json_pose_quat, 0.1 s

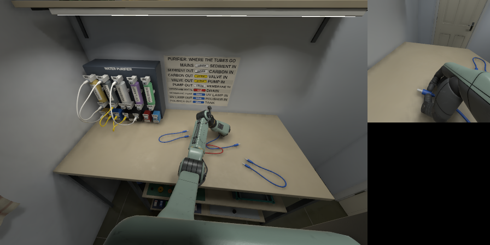R -196 -747 3, -14 -44 -89, -95 30 0, 1, tips 23 39 128, 25 65 131, 8 55 76, -13 52 67. Base. Head -86 43. Camera 35 -83 690, 5 -73 -68, -100 -7 0
{"arm": {"position": [-0.196, -0.747, 0.003], "rotation": [0.194, 0.573, -0.784, 0.140], "gripper": 0.001, "thumb": [0.023, 0.039, 0.128], "index": [0.025, 0.065, 0.131], "middle": [0.008, 0.055, 0.076], "ring": [-0.013, 0.052, 0.067]}, "base": [0.000, 0.000, 0.000], "head": [-1.500, 0.749]}

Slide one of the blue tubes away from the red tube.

{"arm": {"position": [-0.201, -0.759, -0.001], "rotation": [0.193, 0.578, -0.779, 0.146], "gripper": 0.000, "thumb": [0.025, 0.052, 0.123], "index": [0.027, 0.054, 0.124], "middle": [0.008, 0.054, 0.075]}}
